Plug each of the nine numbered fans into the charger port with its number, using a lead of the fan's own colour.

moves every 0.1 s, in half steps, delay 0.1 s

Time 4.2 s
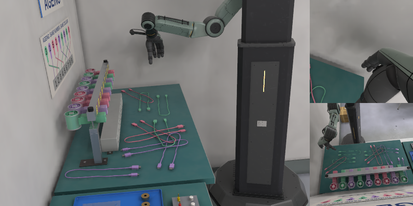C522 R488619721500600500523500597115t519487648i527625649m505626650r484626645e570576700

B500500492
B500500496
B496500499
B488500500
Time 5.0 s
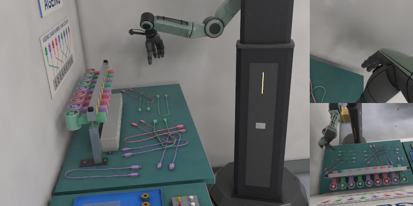C522 R487619718500600500526500597115t519487648i527625649m505626650r484626645e568576694

B452500500
B447500500
B444500500
B441500500
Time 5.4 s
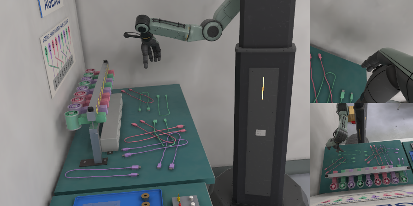C522 R482619698500600500526500597115t519487648i527625649m505626650r484626645e563576674

B439500500
B437500500
B438500500
B440500499
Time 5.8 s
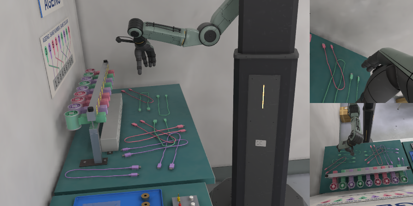C522 R475619672500600500526500597115t519487648i527625649m505626650r484626645e556576648

B443500499
B446500500
B451500500
B457500500
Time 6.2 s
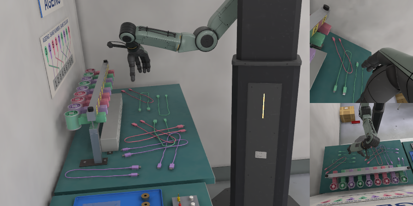C522 R469619647500600500526500597115t519487648i527625649m505626650r484626645e550576624

B464500500
B471500500
B479500500
B487500500
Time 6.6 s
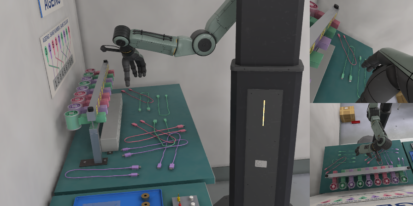C522 R464619631500600500526500597115t519487648i527625649m505626650r484626645e545576608

B494500500
B499500504
B501500511
B501500520
